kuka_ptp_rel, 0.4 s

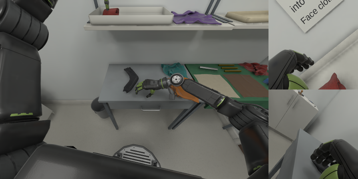R joints 65 34 -76 93 112 -44 -53, 456 22 831, 0 37 -93, 0 93 37, 62, tips 15 8 124, 21 85 126, 4 85 125, -13 86 121, -28 88 109. L joints 117 26 -79 49 67 -70 27, 704 249 1245, 37 3 -93, -92 -7 -37, 93, tips 15 7 125, 21 -100 126, 4 -100 126, -12 -101 122, -28 -100 104. Torso joints 337. Base. Head 10 50. Camera 99 14 1301, 63 11 -77, 17 -98 0

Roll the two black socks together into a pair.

R: GRIP(61.8)
L: PTP_REL {A1 1.86, A2 0.60, A3 0.67, A4 1.88, A5 0.16, A6 -2.73, A7 0.62}
L: GRIP(92.6)
